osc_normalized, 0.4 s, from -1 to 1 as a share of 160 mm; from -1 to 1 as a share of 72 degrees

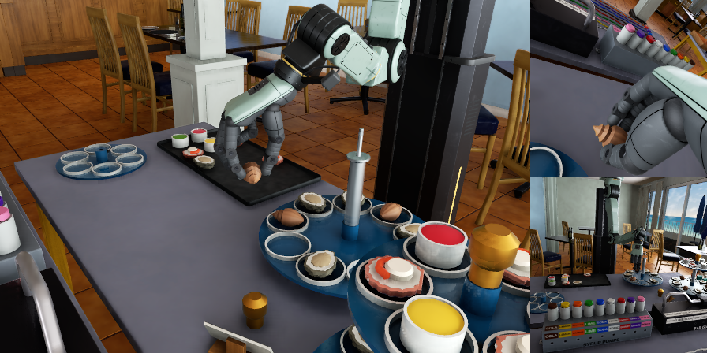R 576 114 189, 0 -1 -100, 88 -47 1, 27, tips 21 30 149, 31 75 150, 9 78 150, -13 52 68. Base. Camera 996 720 517, -54 -73 -43, -80 59 1

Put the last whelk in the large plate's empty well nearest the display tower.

[-0.208, 0.551, -0.072, -0.003, 0.000, -0.021, 0.79, -0.007, 0.001, -0.004, 0.000, 0.000, 0.000, 0.000, 0.000, 0.000, 0.000, 0.000, 0.000, 0.000, 0.000, 0.000]
